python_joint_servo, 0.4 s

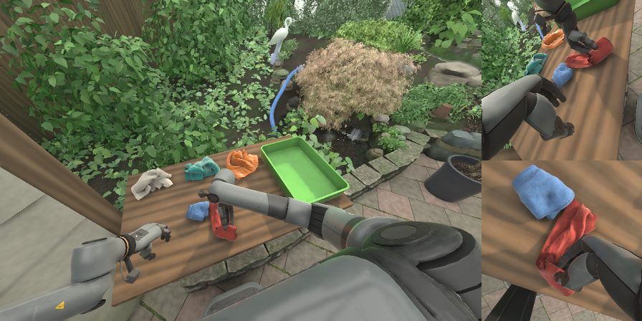R joints 25 25 -51 94 50 -96 67, 393 -49 54, -79 17 -60, 58 -13 -80, 2, tips 17 39 123, 24 58 125, 6 58 124, -13 53 121. L joints 44 88 -97 134 9 -29 61, 374 191 125, -6 6 -100, -76 64 9, 44, tips 17 -16 123, 26 -77 125, 6 -77 125, -15 -77 121. Torso joints 770. Base. Camera 125 -26 745, 64 -23 -73, -33 -94 0
right.servo_j([0.433, 0.440, -0.884, 1.641, 0.871, -1.680, 1.167])
right.gripper.move(0.002)
right.move_thumb(0.017, 0.039, 0.123)
right.move_index(0.024, 0.058, 0.125)
right.move_middle(0.006, 0.058, 0.124)
right.move_ring(-0.013, 0.053, 0.121)
left.servo_j([0.765, 1.535, -1.701, 2.346, 0.158, -0.498, 1.066])
left.gripper.move(0.044)
left.move_thumb(0.017, -0.016, 0.123)
left.move_index(0.026, -0.077, 0.125)
left.move_middle(0.006, -0.077, 0.125)
left.move_ring(-0.015, -0.077, 0.121)
torso.move(0.770)
base.move(0.000, 0.000, 0.000)

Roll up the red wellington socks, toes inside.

right.servo_j([0.498, 0.406, -0.882, 1.518, 0.956, -1.708, 1.048])
right.gripper.move(0.000)
right.move_thumb(0.019, 0.053, 0.117)
right.move_index(0.024, 0.048, 0.121)
right.move_middle(0.006, 0.053, 0.122)
left.servo_j([0.764, 1.535, -1.701, 2.347, 0.157, -0.499, 1.067])
left.gripper.move(0.045)
left.move_index(0.026, -0.076, 0.125)
